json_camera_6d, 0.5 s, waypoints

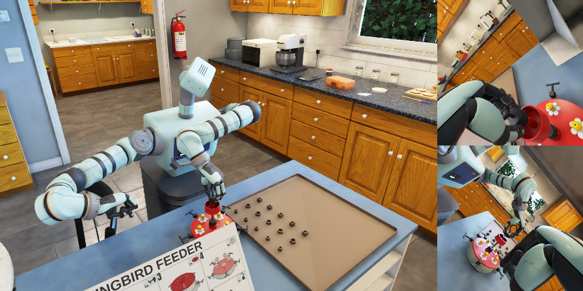R -248 197 841, 35 70 63, 74 -62 27, 0, tips 18 37 68, 14 40 105, 5 37 63. L -17 169 979, 4 89 45, -82 -23 53, 17, tips 11 -24 104, 20 -54 105, 5 -51 105. Base. Camera 752, -1 -89 -45
{"right": {"position": [-0.248, 0.197, 0.841], "rotation": [-0.575, -0.365, 0.732, 0.737, -0.619, 0.271], "gripper": 0.000, "thumb": [0.018, 0.037, 0.068], "index": [0.014, 0.040, 0.105], "middle": [0.005, 0.037, 0.063]}, "left": {"position": [-0.017, 0.169, 0.979], "rotation": [-0.577, 0.386, -0.720, -0.815, -0.227, 0.532], "gripper": 0.017, "thumb": [0.011, -0.024, 0.104], "index": [0.020, -0.054, 0.105], "middle": [0.005, -0.051, 0.105]}, "base": [0.000, 0.000, 0.000]}

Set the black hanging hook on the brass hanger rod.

{"right": {"position": [-0.248, 0.198, 0.841], "rotation": [-0.575, -0.366, 0.732, 0.738, -0.618, 0.271], "gripper": 0.000, "thumb": [0.018, 0.037, 0.067], "index": [0.014, 0.040, 0.104], "middle": [0.005, 0.037, 0.063]}, "left": {"position": [-0.017, 0.170, 0.979], "rotation": [-0.577, 0.387, -0.719, -0.816, -0.229, 0.531], "gripper": 0.002, "thumb": [0.014, -0.033, 0.102], "index": [0.018, -0.046, 0.103], "middle": [0.005, -0.048, 0.104]}, "base": [0.000, 0.000, 0.000]}
